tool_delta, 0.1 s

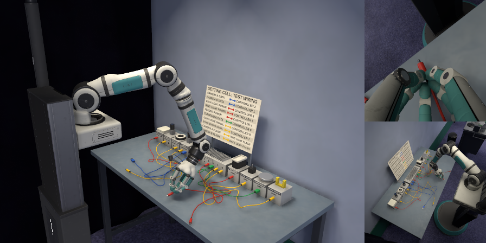R -40 876 1445, -53 76 -38, 61 65 45, 8, tips 0 -11 147, 12 -4 148, 7 10 148, -7 10 148, -12 -4 148. Base. Camera 1748, 0 34 94, 100 0 0

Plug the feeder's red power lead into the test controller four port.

R500499500500500500492t500501500i498500499m495496497r507497497l502501499 B500500500
